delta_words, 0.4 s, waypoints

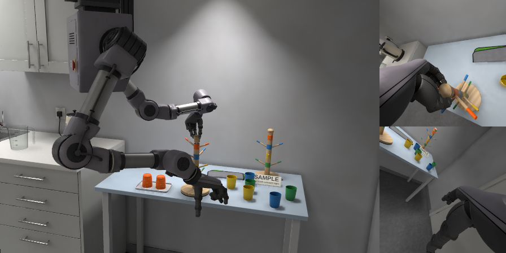R 89 523 1076, 23 97 -7, 77 -13 62, 96, tips 15 -12 123, 26 105 124, 5 106 125, -11 40 66, -27 37 59. L 53 448 1763, 11 98 -19, 48 -22 -85, 32, tips 15 -22 124, 22 -69 125, 5 -69 125, -12 -43 55, -28 -40 50. Base. Camera 1568, 1 22 98, 100 -3 0

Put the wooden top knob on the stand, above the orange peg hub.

R down 1 ccw 1t500500500i500500500r500499500l500500500 L down 2 tipaway 1 close 16t501488497i499507498m500506498r500500500l500501500
